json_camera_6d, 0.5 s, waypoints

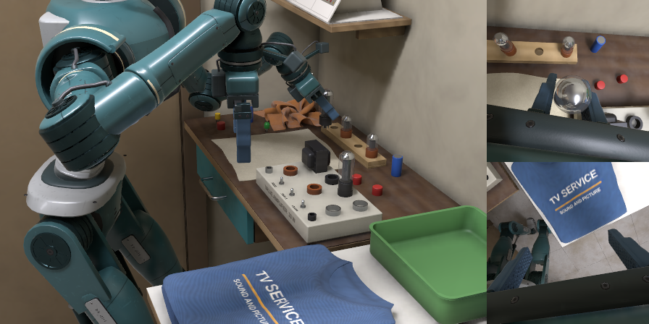R -2 -36 1174, 1 91 42, 5 42 -91, 110. L 211 -123 1783, 64 66 40, 14 41 -90, 33. Base. Camera 1567, -1 -91 -41
{"right": {"position": [-0.002, -0.036, 1.174], "rotation": [0.999, -0.031, 0.043, 0.052, 0.416, -0.908], "gripper": 0.110}, "left": {"position": [0.211, -0.123, 1.783], "rotation": [0.757, -0.630, -0.174, 0.137, 0.414, -0.900], "gripper": 0.033}, "base": [0.000, 0.000, 0.000]}

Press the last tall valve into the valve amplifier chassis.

{"right": {"position": [-0.003, -0.036, 1.175], "rotation": [0.999, -0.031, 0.043, 0.052, 0.417, -0.908], "gripper": 0.110}, "left": {"position": [0.205, -0.067, 1.630], "rotation": [0.763, -0.586, -0.273, -0.002, 0.421, -0.907], "gripper": 0.000}, "base": [0.000, 0.000, 0.000]}
